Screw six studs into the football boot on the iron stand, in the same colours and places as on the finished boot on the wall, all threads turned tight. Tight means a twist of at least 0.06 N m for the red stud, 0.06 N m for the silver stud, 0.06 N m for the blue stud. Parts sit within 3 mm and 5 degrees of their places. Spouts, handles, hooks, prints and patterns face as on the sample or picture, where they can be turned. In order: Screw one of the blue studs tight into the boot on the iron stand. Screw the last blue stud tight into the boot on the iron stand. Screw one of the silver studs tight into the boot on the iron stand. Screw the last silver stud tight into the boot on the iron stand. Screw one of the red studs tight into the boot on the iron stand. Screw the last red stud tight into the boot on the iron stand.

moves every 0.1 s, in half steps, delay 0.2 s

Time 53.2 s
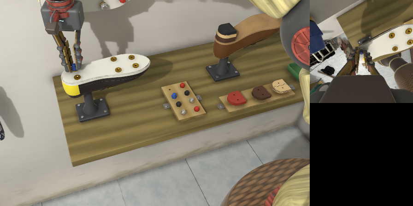C547 R448653424500600500600500496014e519535363

hold
R502496498
hold
hold
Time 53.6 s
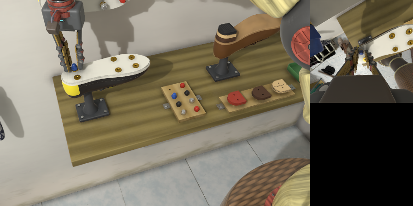C547 R448653425500600500600500496024e519535363

hold
hold
R504480499500498500500
R508464499500496500500
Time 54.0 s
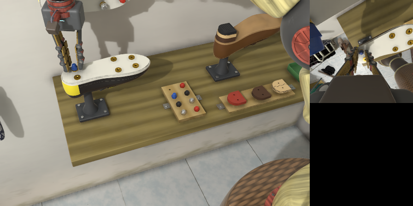C547 R448653424500600500600500496024e519535363

R526444503502492500500
R554440504500490500500
R586446510500488500500
R607464514500488500500
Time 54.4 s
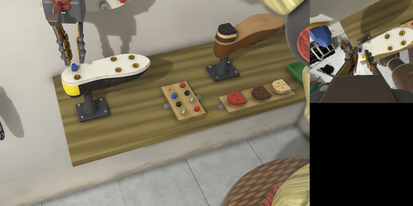C547 R453645425500600501600500501024e524529360

R617480516500486500500
R619492516500486498500
R619500516500488498500
R619508516500488498500
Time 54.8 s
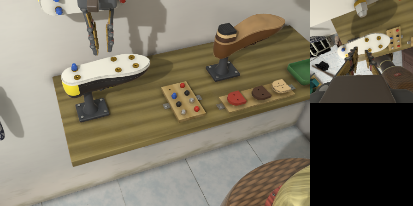C547 R475640428499600501599501510024e538521358

R617516516500486498500
R615522515500486498500
R613534515498486498500
R607546514500488498500
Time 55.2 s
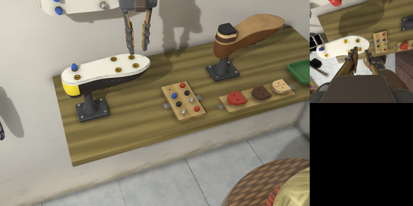C547 R496642431499600501598501518024e546517357

R595564512500488498500
R580580509500486498500
R552598506500488498500
R526608503502490498500
